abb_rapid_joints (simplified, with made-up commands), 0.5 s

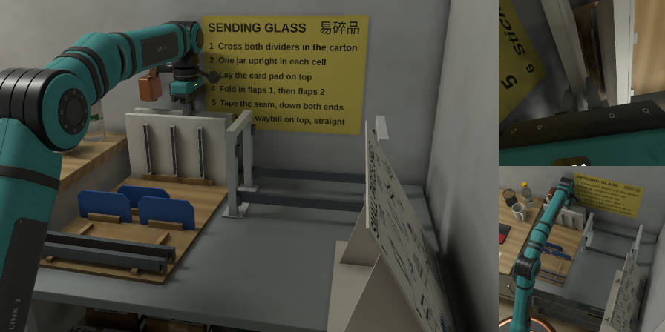R joints -24 29 61 0 89 -91, 869 353 156, 2 1 -100, -91 -42 -2, 16. Base. Camera 33 -552 509, 71 60 -36, 64 -77 -2
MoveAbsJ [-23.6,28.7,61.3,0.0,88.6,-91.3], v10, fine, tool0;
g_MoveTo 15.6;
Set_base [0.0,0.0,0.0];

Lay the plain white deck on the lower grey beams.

MoveAbsJ [-23.6,29.2,56.9,0.0,92.3,-91.3], v80, fine, tool0;
g_MoveTo 0.4;
Set_base [-0.2,0.1,0.0];
